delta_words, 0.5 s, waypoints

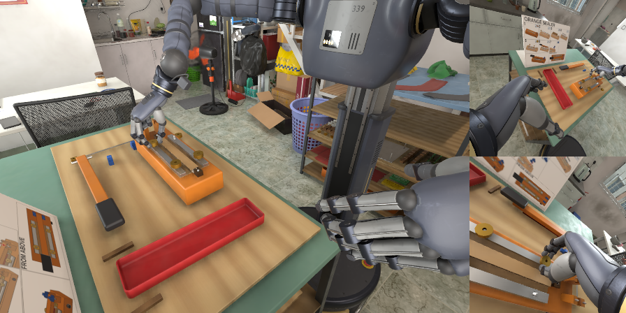R -244 344 629, 0 100 0, -83 1 -55, 18, tips 16 30 124, 24 62 125, 6 64 125, -10 40 59, -21 40 53. L 148 186 214, -19 57 80, 92 -18 34, 96, tips 15 12 123, 21 -106 124, 4 -106 125, -13 -107 122, -28 -104 102. Base. Camera 441, -2 54 84, 100 3 0

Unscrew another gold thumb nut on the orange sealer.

R left 1 up 1 ccw 35 close 15t498510497i499494498m500496499r499501498l500502497 L right 1 B500500500
